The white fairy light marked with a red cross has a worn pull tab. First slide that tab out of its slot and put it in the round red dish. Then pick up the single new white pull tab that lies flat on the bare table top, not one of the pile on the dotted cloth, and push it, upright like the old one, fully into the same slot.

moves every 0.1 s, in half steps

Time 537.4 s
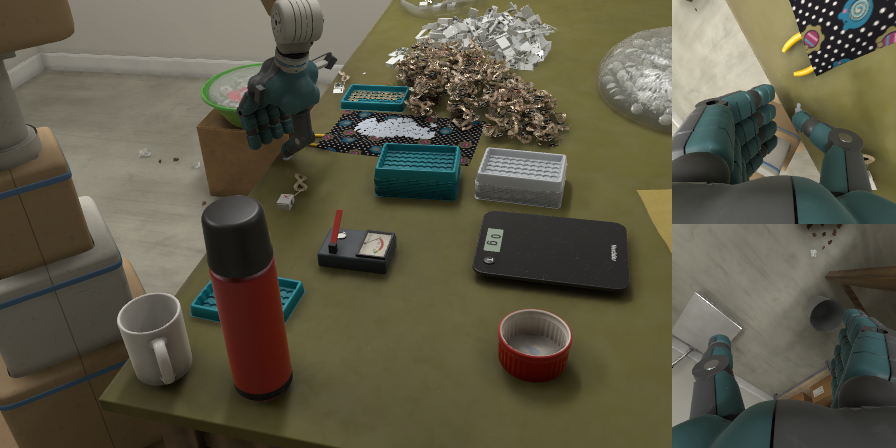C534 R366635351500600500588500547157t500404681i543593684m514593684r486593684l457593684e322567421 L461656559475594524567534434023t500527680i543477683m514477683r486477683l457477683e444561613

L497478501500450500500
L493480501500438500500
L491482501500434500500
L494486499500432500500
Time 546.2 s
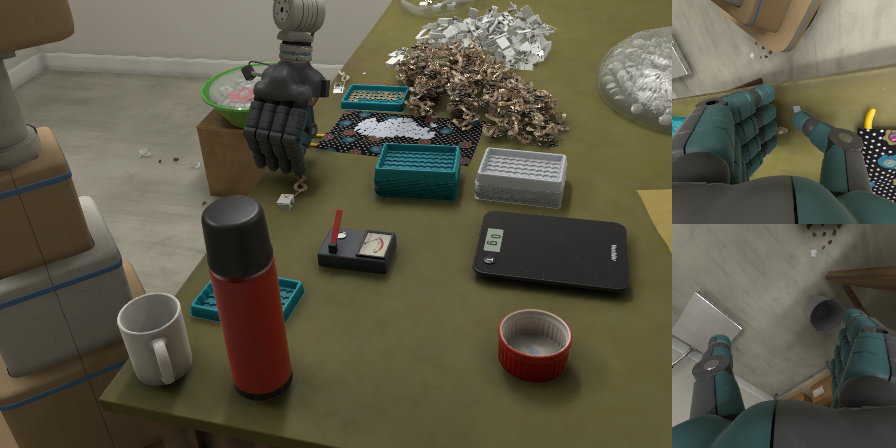C534 R366635351500600500588500547157t500404681i543593684m514593684r486593684l457593684e322567421 L466658543483594470548534581023t500526680i543477683m514477683r486477683l457477683e442547622

L492498494500520500500
L492498494500520500500
L492498494500520500500
L489498495500520500500
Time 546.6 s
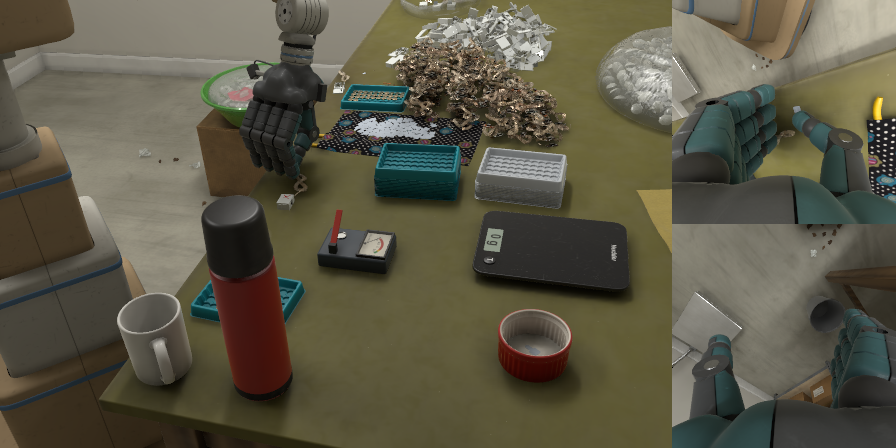C534 R366635351500600500588500547157t500404681i543593684m514593684r486593684l457593684e322567421 L464658542479594473560534573023t500526680i543477683m514477683r486477683l457477683e443550620

L489498495500520500500
L491498496500520500500
L490498498500520500500
L490498498499520502500
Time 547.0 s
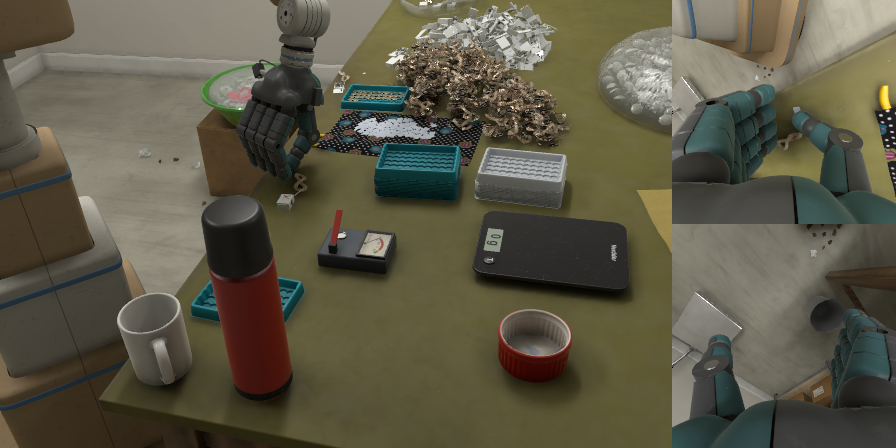C534 R366635351500600500588500547157t500404681i543593684m514593684r486593684l457593684e322567421 L462658541475594477570534562023t500527680i543477683m514477683r486477683l457477683e443553618

L491498496499520502500
L490498498500520500500
L488498497500520500500
L488498497500520500500
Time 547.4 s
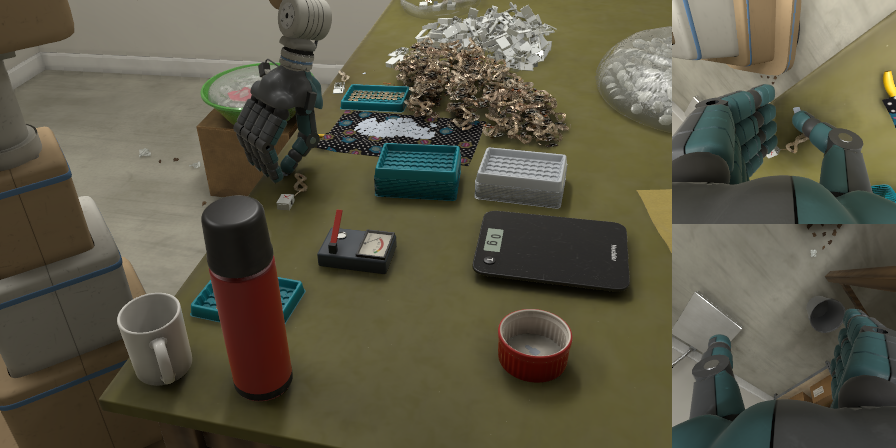C534 R366635351500600500588500547157t500404681i543593684m514593684r486593684l457593684e322567421 L461658540471594481579534551023t500527680i543477683m514477683r486477683l457477683e444556617

L490496498500520500500
L490498498500520500500
L489498500498520499500
L489498500500520500500t500500499
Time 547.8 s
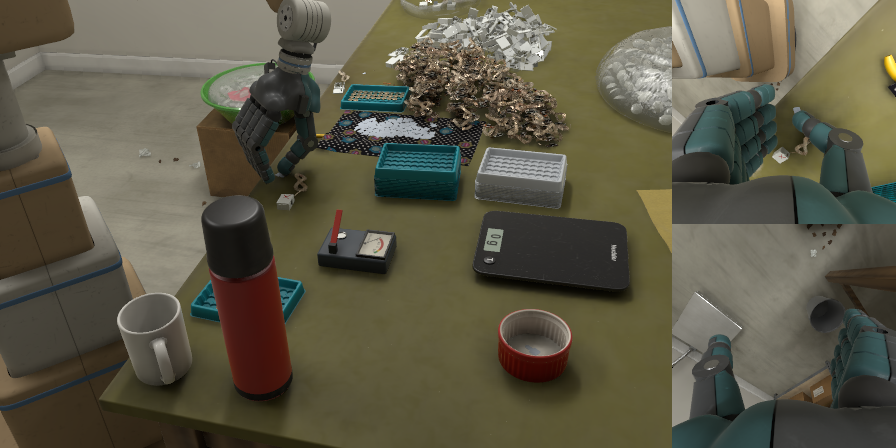C534 R366635351500600500588500547157t500404681i543593684m514593684r486593684l457593684e322567421 L459658540469594486586534538023t500527680i543477683m514477683r486477683l457477683e443558615

L489498500500520500500t500500499
L489496500500520500500t500500499
L488496502500520500500t500500501
L489498500500520500500t500500501
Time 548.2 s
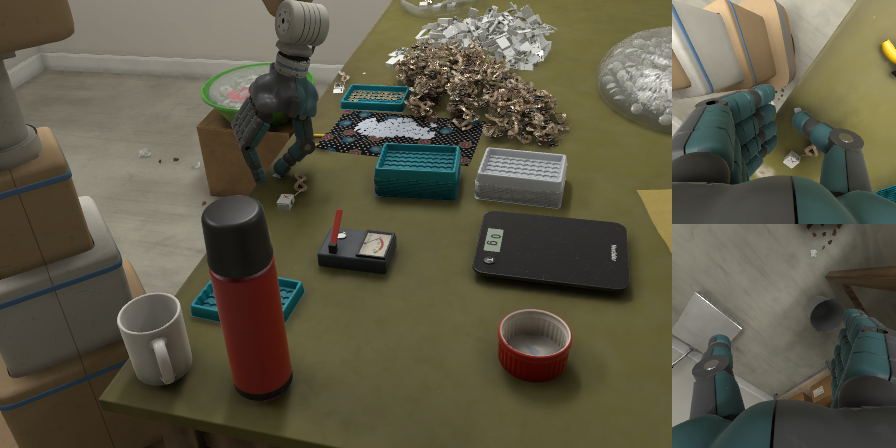C534 R366635351500600500588500547157t500404681i543593684m514593684r486593684l457593684e322567421 L457658540467594491591534524023t500526680i543477683m514477683r486477683l457477683e443561613

L491498501500518500500
L493498501500512500500
L494498499500506500500
L496498500
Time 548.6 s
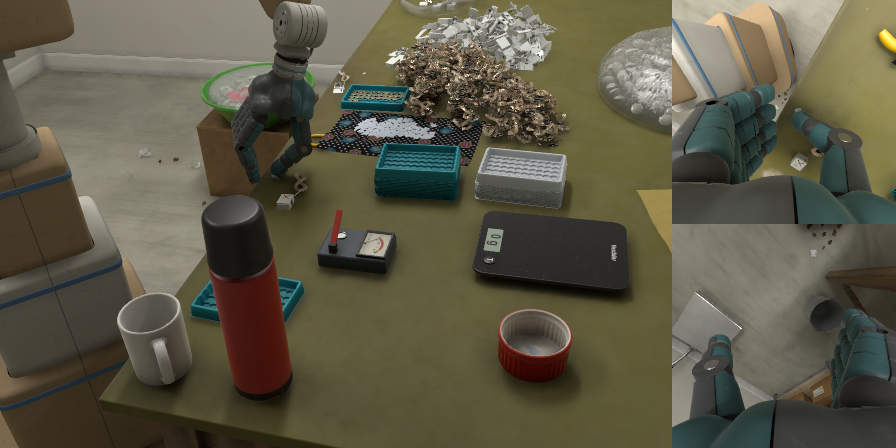C534 R366635351500600500588500547157t500404681i543593684m514593684r486593684l457593684e322567421 L456658540466594493592534516022t500525680i543477683m514477683r486477683l457477683e442564612

Lt500502500
hold
Lt500502501
L497498503500502500500t500502501
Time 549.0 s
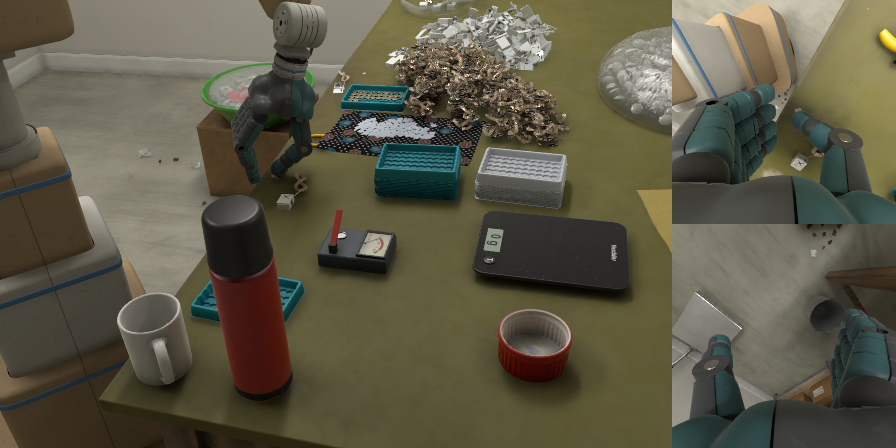C534 R366635351500600500588500547157t500404681i543593684m514593684r486593684l457593684e322567421 L456658540466594494592534516022t500526680i543477683m514477683r486477683l457477683e442564612

L495498502500504500500
L493498501500508500500
L493498501500510500500t500502501
L493498501500510500500t500503501
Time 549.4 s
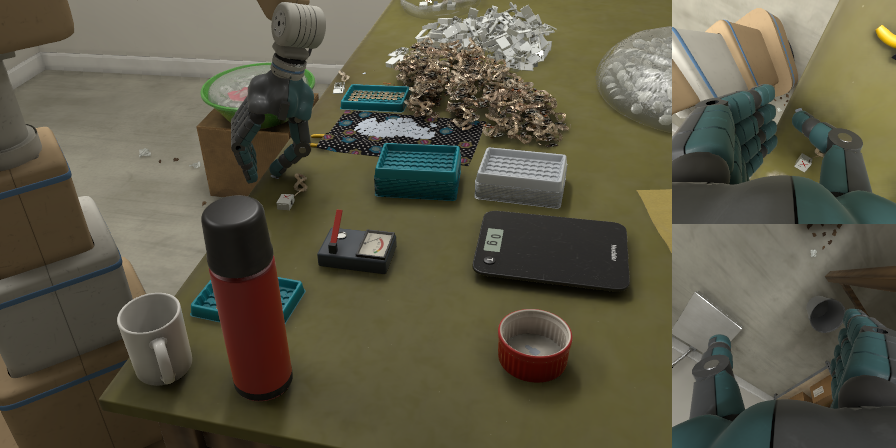C534 R366635351500600500588500547157t500404681i543593684m514593684r486593684l457593684e322567421 L455658540466594496593534511023t500526680i543477683m514477683r486477683l457477683e442565612

L493498501500510500500
L493498501500510500500
L491498501500510500500
L491498501500510500500
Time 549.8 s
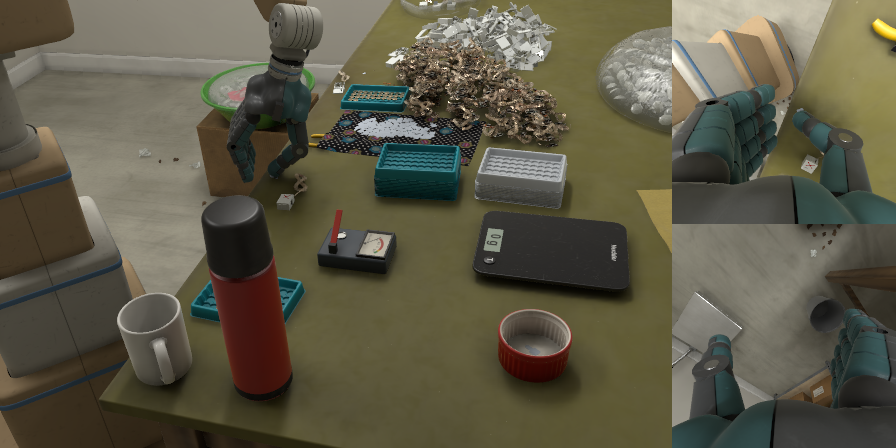C534 R366635351500600500588500547157t500404681i543593684m514593684r486593684l457593684e322567421 L454658540466594499594534504024t500527681i543477683m514477683r486477683l457477683e441566611

L493498501499510502500
L493498501499510502500
L493498501500510500500
L493498501500510500500t500501500
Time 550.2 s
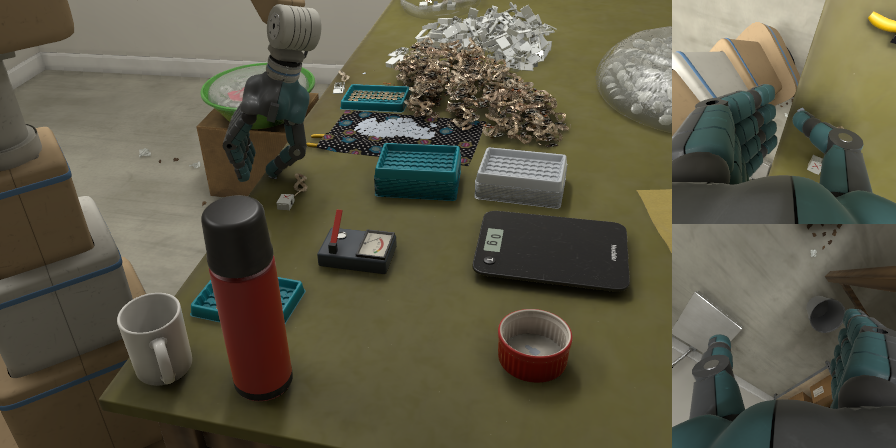C534 R366635351500600500588500547157t500404681i543593684m514593684r486593684l457593684e322567421 L453658540466594501594534497024t500527681i543477683m514477683r486477683l457477683e441567610

L491498501500510500500
L490498502500510500500
L492498503500510500500
L494498504500510500500
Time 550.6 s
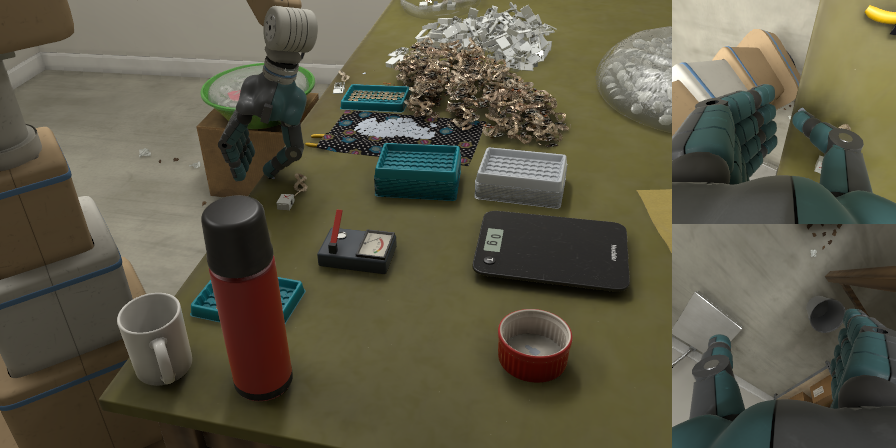C534 R366635351500600500588500547157t500404681i543593684m514593684r486593684l457593684e322567421 L452658541466594504593534489024t500527680i543477683m514477683r486477683l457477683e440569610

L493496501500510500500
L493498501500510500500
L492498503500510500500t500499500
L494498504500508500500
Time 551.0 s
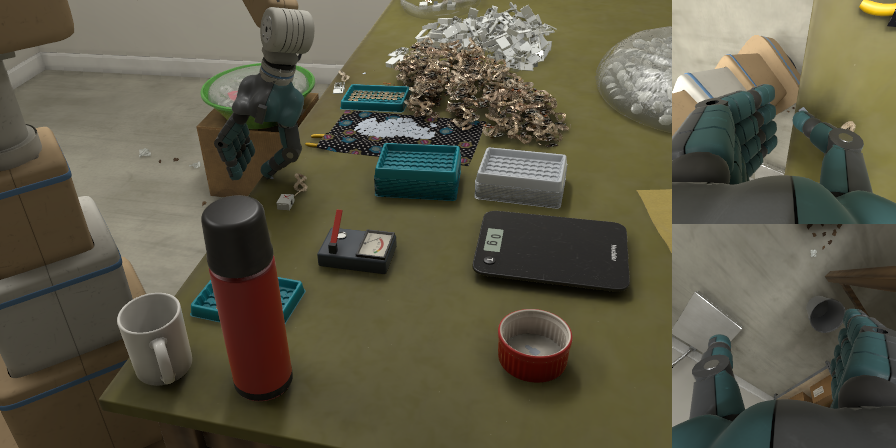C534 R366635351500600500588500547157t500404681i543593684m514593684r486593684l457593684e322567421 L450658541466594506592534482024t500527680i543477683m514477683r486477683l457477683e439571609

L495498502500508500500
hold
L496496500500502500500
L497496501
hold
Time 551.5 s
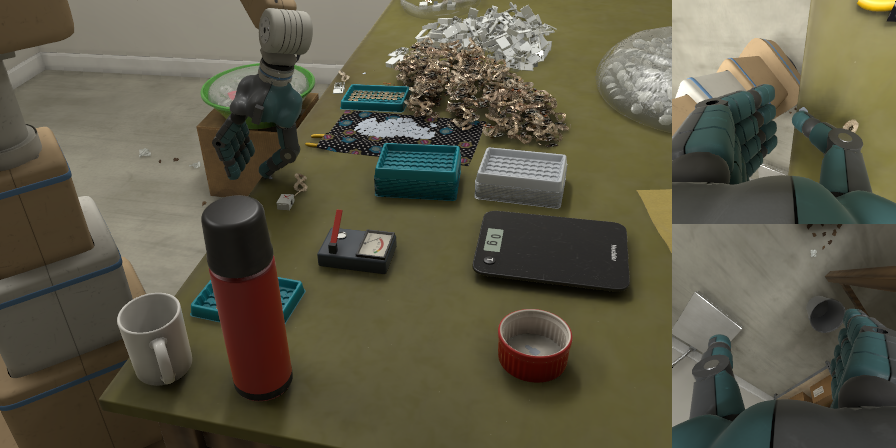C534 R366635351500600500588500547157t500404681i543593684m514593684r486593684l457593684e322567421 L450658541466594507592534479023t500526680i543477683m514477683r486477683l457477683e438572609

hold
L497490501
L497478501t500501500i500499500m500499500r500499500l500499500
L497474503497498501500t500505500i500494500m500494500r500494500l500494500
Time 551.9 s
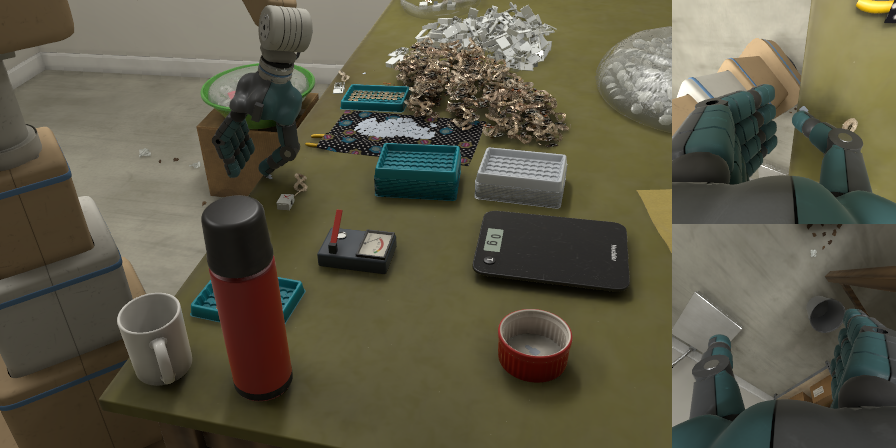C534 R366635351500600500588500547157t500404681i543593684m514593684r486593684l457593684e322567421 L450657541466594507592534479023t500526680i543477683m514477683r486477683l457477683e439570609

L496476505497492503500
L497482507492480508500i500496500m500496500r500496500l500496500
L496488509488464512500
L495494511483450519500
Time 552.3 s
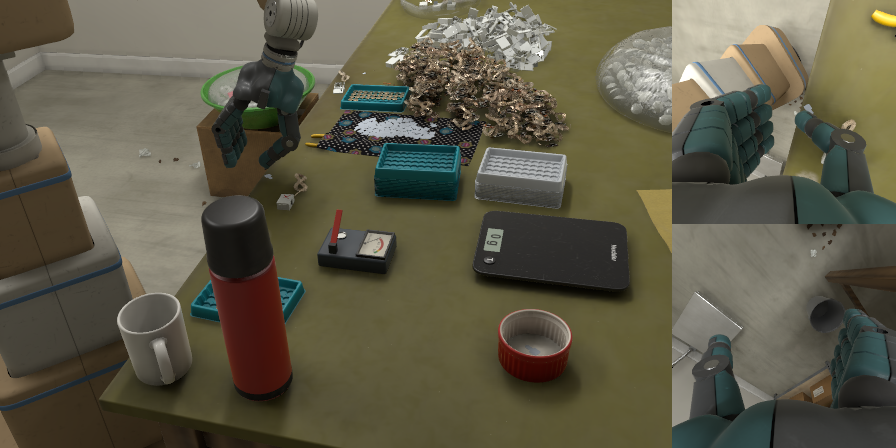C534 R366635351500600500588500547157t500404681i543593684m514593684r486593684l457593684e322567421 L449653542461592497592538491033t500530680i543472684m514472684r486472684l457472684e444559614

L494496513480440522500
L494496513478436521500
L494496515478436521500
L494498515478436521500
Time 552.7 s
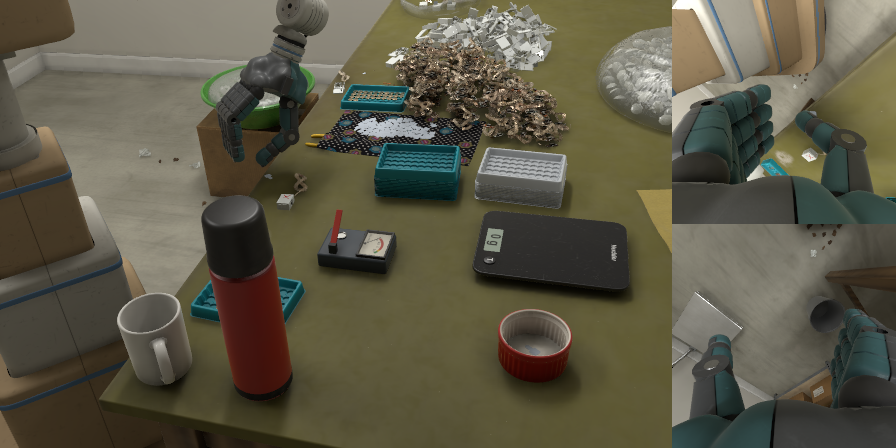C534 R366635351500600500588500547157t500404681i543593684m514593684r486593684l457593684e322567421 L449652544456582464580554525033t500531680i543472684m514472684r486472684l457472684e442546623

L492498514478436521500
L490500513478436521500
L490500513478436521500
L490500513478436521500
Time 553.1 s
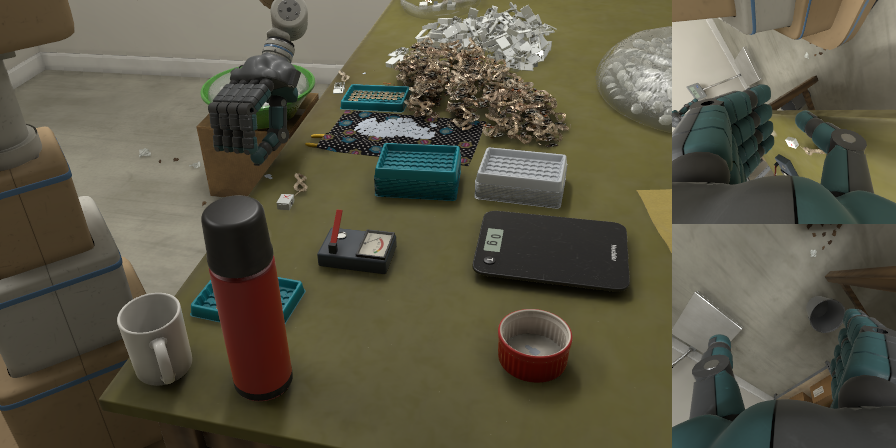C534 R366635351500600500588500547157t500404681i543593684m514593684r486593684l457593684e322567421 L448653546469567433551572547033t500531680i543472684m514472684r486472684l457472684e428546630

L491500511478438521500
L491502507478438521500
L489502504479438519500
L491500505481442518500
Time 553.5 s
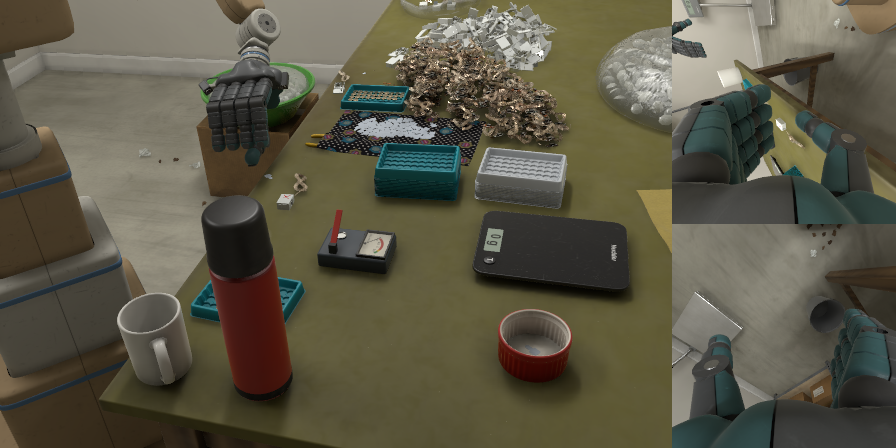C534 R366635351500600500588500547157t500404681i543593684m514593684r486593684l457593684e322566421 L447653547497551414515585550033t500531680i543472684m514472684r486472684l457472684e409552633

L493502506484452517500
L496506505489468510500
L498514504494484504500
L502520501497494501500
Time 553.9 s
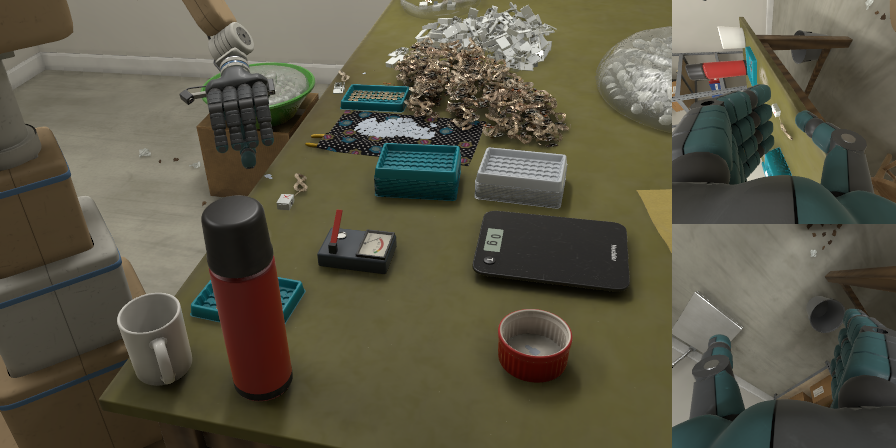C534 R366635351500600500588500547157t500404681i543593684m514593684r486593684l457593684e323566421 L446655548515544412495590544033t500531680i543472684m514472684r486472684l457472684e397557632

L507524499
L508522497
L505520498
L503512499
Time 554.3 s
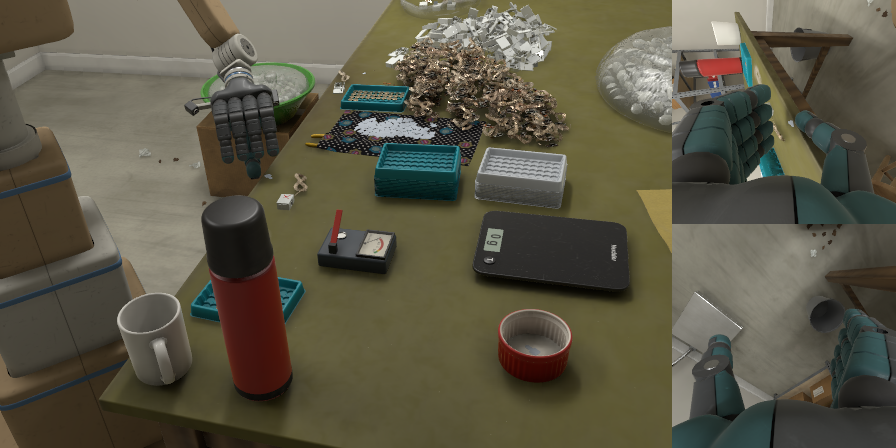C534 R366635351500600500588500547157t500404681i543593684m514593684r486593684l457593684e323566421 L448661548516543411494590543033t500531680i543472684m514472684r486472684l457472684e397563629

hold
hold
hold
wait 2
L500496500
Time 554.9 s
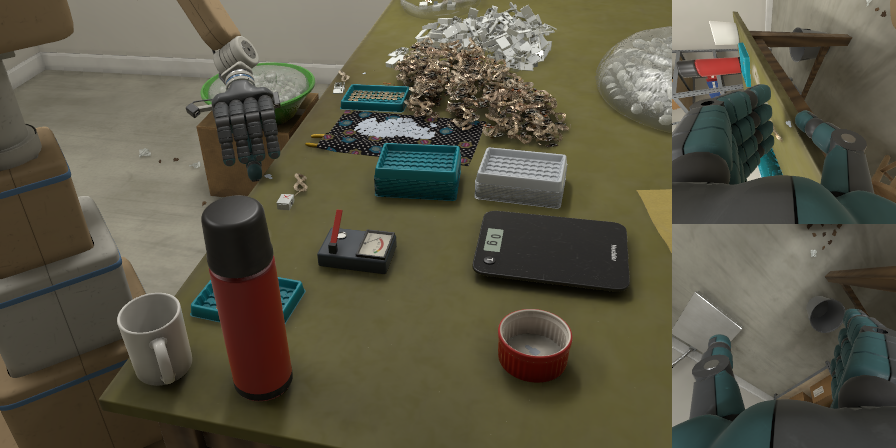C534 R366635351500600500588500547157t500404681i543593684m514593684r486593684l457593684e322566421 L449661548516544411494590543033t500531680i543472684m514472684r486472684l457472684e397563628

L503496499
L503498499
L503498499
hold
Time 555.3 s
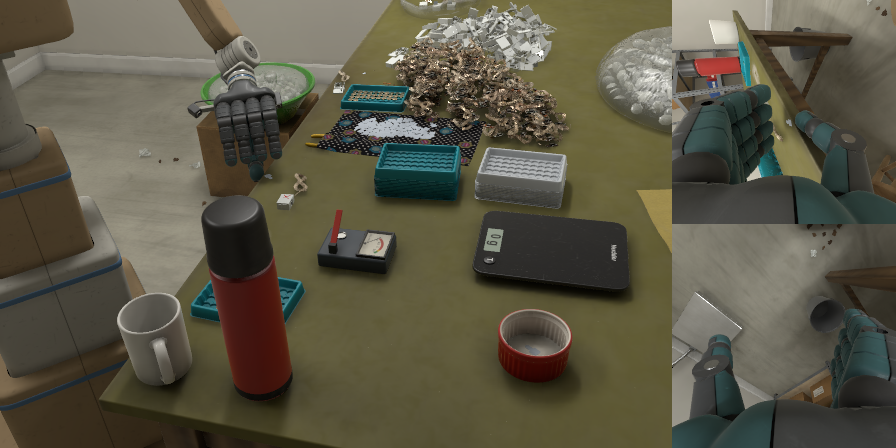C534 R366635351500600500588500547157t500404681i543593684m514593684r486593684l457593684e322566421 L450661548516544411494590543033t500531680i543472684m514472684r486472684l457472684e398563628

L502496501
L503496499
L503498499
L501498498
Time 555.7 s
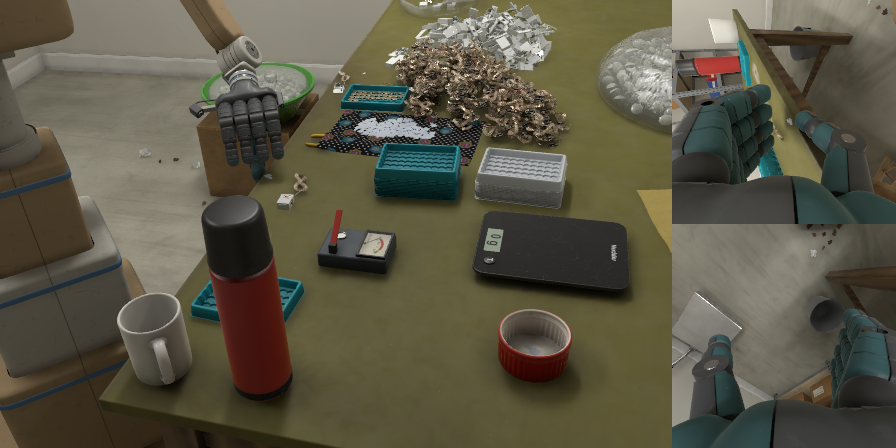C534 R366635351500600500588500547157t500404681i543593684m514593684r486593684l457593684e322566421 L451662547516544411494590543033t500531680i543472684m514472684r486472684l457472684e399564628

L502496501
L502496501
L502498501
L497498501
hold
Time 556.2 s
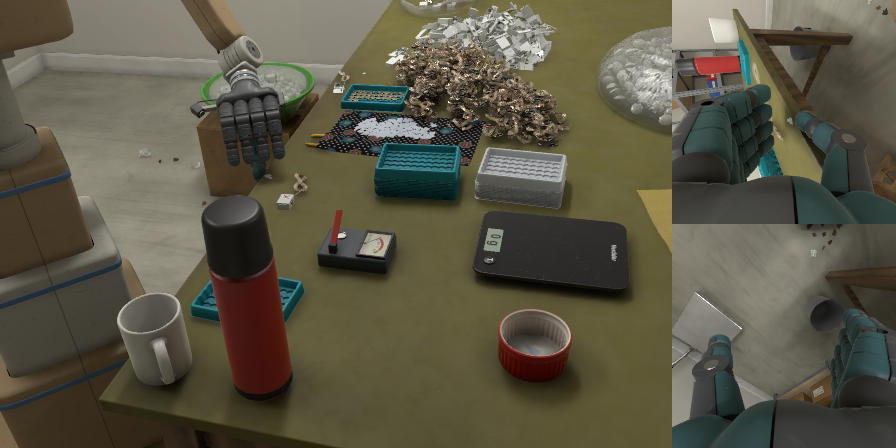C534 R366635351500600500588500547157t500404681i543593684m514593684r486593684l457593684e322566421 L451661547516544411494590543033t500531680i543472684m514472684r486472684l457472684e399564628

hold
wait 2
Lt500501500
L497498501
L495502502
